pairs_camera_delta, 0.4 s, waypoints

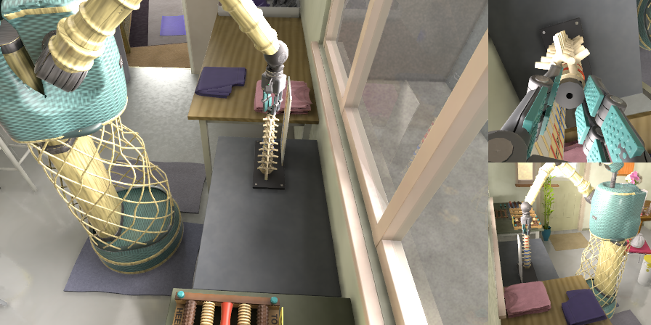R 110 -225 1269, -1 69 72, -82 -41 39, 27. Base. Camera 1171, 0 -69 -72

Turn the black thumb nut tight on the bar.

position x=-1 y=+0 z=+1 rotation rx=+0.0 ry=-0.4 rz=-0.4 grip=+17 | base forward=+0 left=+0 turn_left=+0.0
